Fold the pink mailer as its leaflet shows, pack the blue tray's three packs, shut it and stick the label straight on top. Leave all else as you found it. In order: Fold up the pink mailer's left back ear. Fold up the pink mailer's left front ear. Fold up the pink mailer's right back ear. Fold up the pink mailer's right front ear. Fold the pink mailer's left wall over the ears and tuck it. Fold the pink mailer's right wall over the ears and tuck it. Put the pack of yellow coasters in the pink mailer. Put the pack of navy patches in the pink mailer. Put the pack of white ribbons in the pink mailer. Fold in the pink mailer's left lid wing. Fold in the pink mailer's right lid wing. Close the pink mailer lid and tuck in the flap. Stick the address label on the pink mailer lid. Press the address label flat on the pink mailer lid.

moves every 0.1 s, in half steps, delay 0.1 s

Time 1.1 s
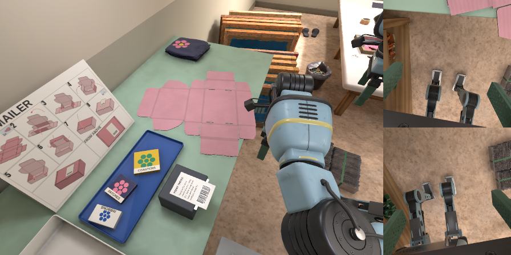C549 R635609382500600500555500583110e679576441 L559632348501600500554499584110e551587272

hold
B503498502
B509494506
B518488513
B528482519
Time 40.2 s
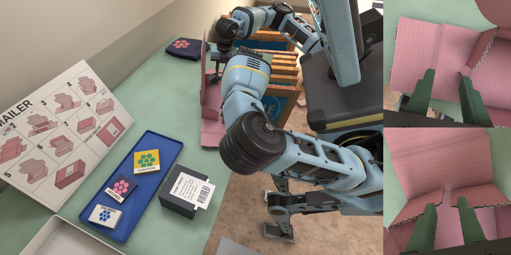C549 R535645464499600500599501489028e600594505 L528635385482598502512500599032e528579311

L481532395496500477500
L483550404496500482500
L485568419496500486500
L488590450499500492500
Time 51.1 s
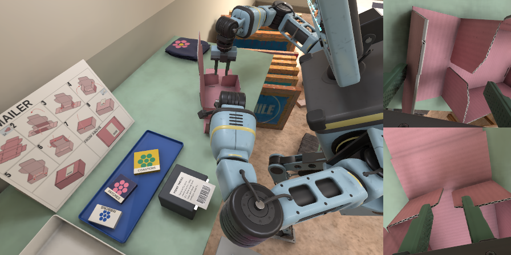C549 R535644464499600500599501490038e600593505 L530647392504584554505446584106e527601285

L498532514
L499518518e495500522
L500506520e497490521
L500506520500500500500e496498515
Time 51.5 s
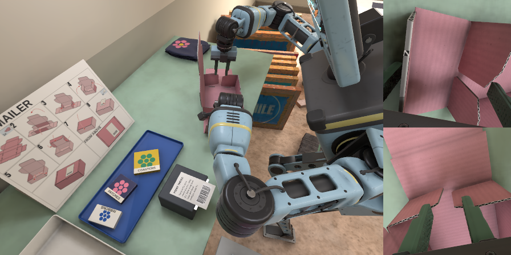C549 R535644464499600500599501490038e600593505 L531654394503587549505451587109e525602290

L500504515
L500494513506500499500
L500484513511502500500
L499476512513502499500
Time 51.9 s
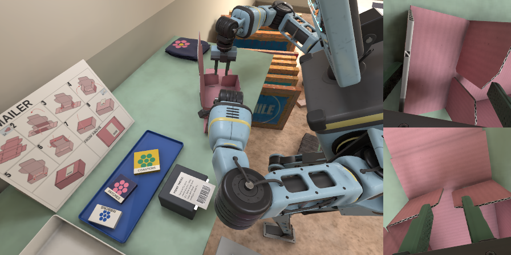C549 R535644464499600500599501490038e600593505 L531654396503588548504452588110e525601293

L499470512513500500500
L500468515515500500500
L500466520515500500500
L501468526513500499500
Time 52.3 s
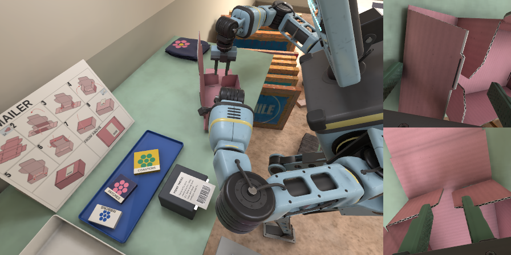C549 R535644464499600500599501490038e600593505 L531648396503585553504447584110e525601291

L501470530
L501474535
L501482535506502499500
L501492526e498496510
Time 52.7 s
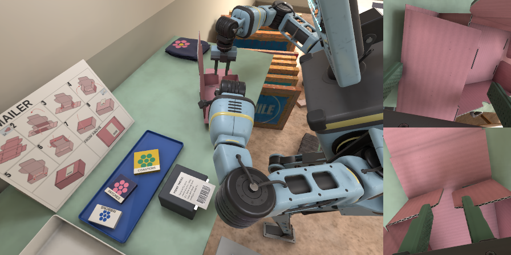C549 R535644464499600500599501490038e600593505 L531641400504583556504444583110e525598293

hold
L500506513
hold
L500510509
